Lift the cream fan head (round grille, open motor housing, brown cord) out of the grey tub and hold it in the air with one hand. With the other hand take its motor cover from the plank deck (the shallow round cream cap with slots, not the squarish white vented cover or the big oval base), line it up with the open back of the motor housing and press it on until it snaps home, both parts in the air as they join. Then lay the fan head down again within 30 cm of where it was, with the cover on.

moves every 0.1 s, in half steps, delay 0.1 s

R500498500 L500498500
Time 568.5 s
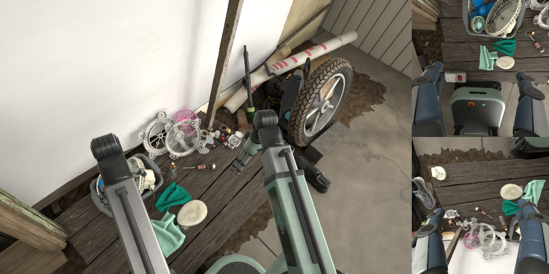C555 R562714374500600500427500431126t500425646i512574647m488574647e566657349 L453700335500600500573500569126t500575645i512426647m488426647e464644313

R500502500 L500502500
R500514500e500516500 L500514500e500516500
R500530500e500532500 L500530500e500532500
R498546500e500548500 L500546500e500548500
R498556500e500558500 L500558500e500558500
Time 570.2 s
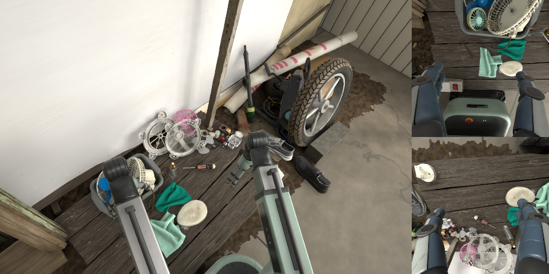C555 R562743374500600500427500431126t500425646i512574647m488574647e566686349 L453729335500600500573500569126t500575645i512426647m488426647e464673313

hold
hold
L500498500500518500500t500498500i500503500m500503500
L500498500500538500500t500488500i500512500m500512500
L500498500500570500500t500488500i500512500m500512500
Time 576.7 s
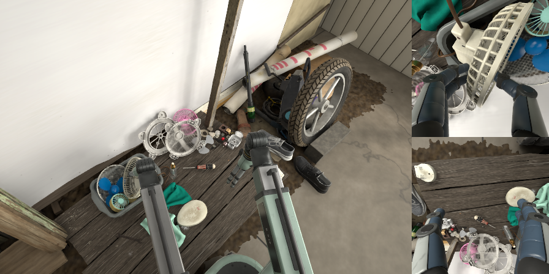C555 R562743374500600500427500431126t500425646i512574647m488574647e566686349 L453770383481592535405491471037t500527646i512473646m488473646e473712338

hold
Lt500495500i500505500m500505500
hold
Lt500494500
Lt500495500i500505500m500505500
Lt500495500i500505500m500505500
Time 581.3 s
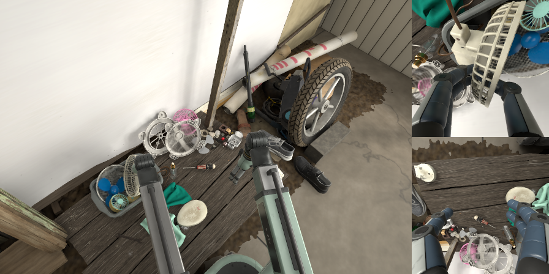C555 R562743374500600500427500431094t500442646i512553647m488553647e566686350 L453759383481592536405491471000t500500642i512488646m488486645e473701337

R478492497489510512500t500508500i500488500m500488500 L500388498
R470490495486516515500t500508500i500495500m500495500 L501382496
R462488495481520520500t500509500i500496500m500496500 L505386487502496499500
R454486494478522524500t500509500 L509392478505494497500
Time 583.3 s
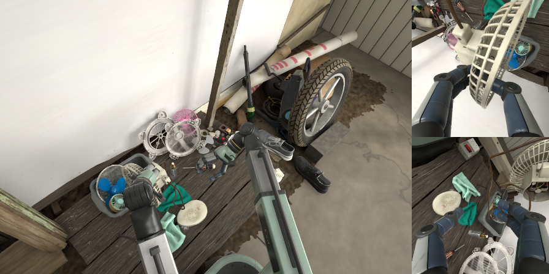C555 R520737367433556451430431518061t500460645i512539646m488539646e565703373 L468706348492577563440547435000t500500642i512489646m488486645e483668287

R448500492460510515500 L514496483521478470500
R450502493460510513500 L512496484521480472500
R454500494462508512500 L509496486518482475500t500477484i500526485
R458500494469508511500 L509496488515484479500
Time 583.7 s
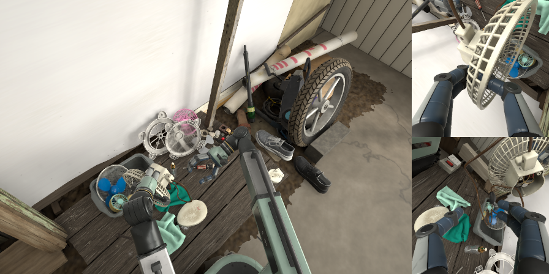C555 R510737366425536444438433540061t500460645i512539646m488539646e560713375 L471706346495569572459564435000t500500641i512489646m488485646e484672279

R470500495475506509500 L507496489512488484500
R478500497484504507500 L506496493509492488500
R488498497491502504500
hold
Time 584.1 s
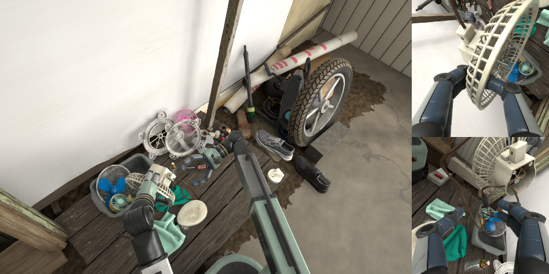C555 R505737365422524442443436551061t500460645i512539646m488539646e558718376 L472707344496565576470572437000t500500641i512489646m488485646e485674276

L500494498502500499500
hold
hold
hold
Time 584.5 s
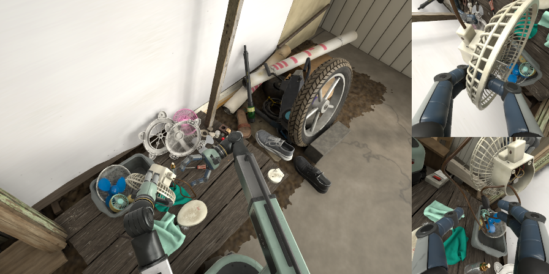C555 R505736365422523442443437552061t500460645i512539646m488539646e558719376 L472706344497564576470572438000t500500641i512489646m488485646e484674276

hold
hold
R500496498 Li500527484m500524488
hold
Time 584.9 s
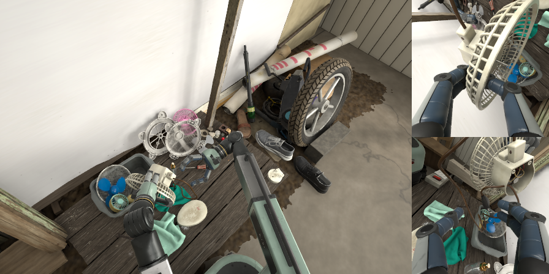C555 R505736365422523442443436552061t500460645i512539646m488539646e558719376 L472706344497564576470572438000t500500641i512489646m488485646e484674276

hold
R500498500
hold
hold
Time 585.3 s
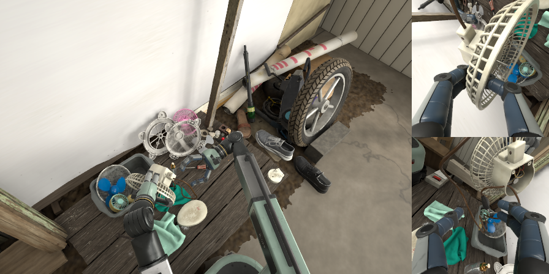C555 R505736365422523442443436552061t500460645i512539646m488539646e558718376 L472706344497564576470572438000t500500641i512489646m488485646e484674276

hold
hold
Lt500478485
hold
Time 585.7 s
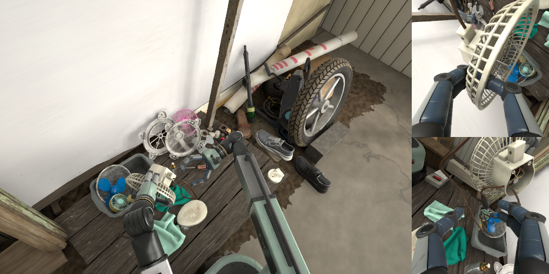C555 R505736365422523442443436552061t500460645i512539646m488539646e558718376 L472706344497564576470572438000t500500641i512489646m488485646e484674276

hold
hold
R496498499505500505500t500504500i500496500m500496500
R490500500511500513500t500512500i500488500m500488500
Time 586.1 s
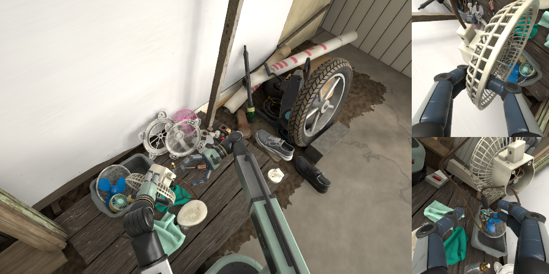C555 R505736365421523443444436552060t500461646i512538646m488538646e558719376 L472706344497564576470572438000t500500641i512489646m488485646e484674276

R484502498517500522500t500512500i500488500m500488500
R478504499522500530500t500504500i500497500m500497500
R474504496524500530500t500510498i500492499m500492499
R473506494522500528500t500504500i500495500m500495500
